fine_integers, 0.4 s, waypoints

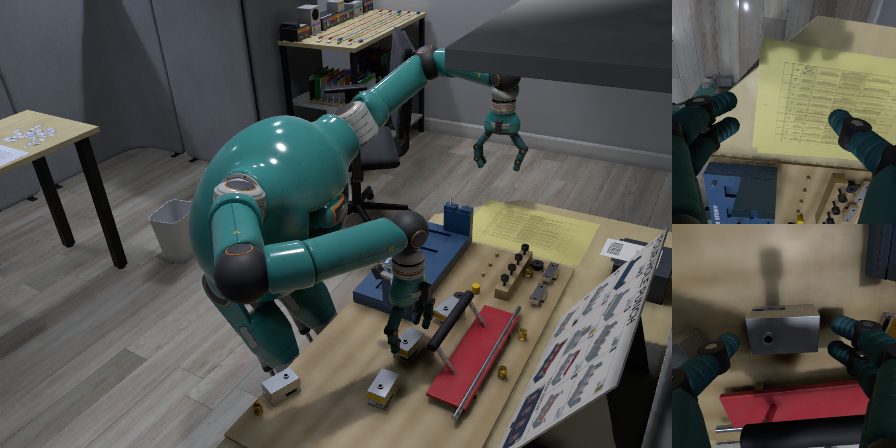R 475 -216 60, 0 -1 -100, 10 100 -1, 74, tips 0 -46 146, 12 45 147, -12 45 147. L 427 404 145, 0 -1 -100, 100 7 0, 75, tips 0 46 145, 12 -46 146, -12 -46 146. Base. Camera 886 -1003 852, -50 70 -52, 84 54 -7
47536,-21607,5975,-1550,-31366,146,7442,0,-4630,14587,1152,4538,14695,-1151,4505,14700,42693,40442,14461,21316,22976,-45,7454,0,4610,14506,1152,-4556,14624,-1151,-4553,14610,0,0,0

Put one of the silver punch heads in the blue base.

47538,-21587,4236,-1555,-31374,127,7509,0,-4660,14587,1152,4575,14695,-1151,4452,14699,42693,40443,14465,21314,22977,-46,7508,0,4633,14505,1151,-4591,14625,-1151,-4588,14610,3,-3,1
